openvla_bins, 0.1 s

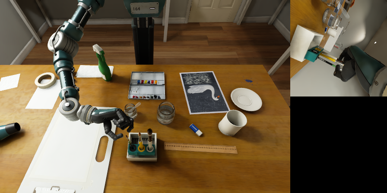R -65 138 546, 62 71 -33, 78 -53 33, 7, tips 17 31 106, 18 63 108, 6 44 74, -10 40 66, -22 40 59. Base. Camera 685, -3 -60 -80

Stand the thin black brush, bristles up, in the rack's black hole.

129 129 127 128 128 128 21 128 128 128 128 128 128 128 128 128 128 128 128 128 128 128 128 128 128
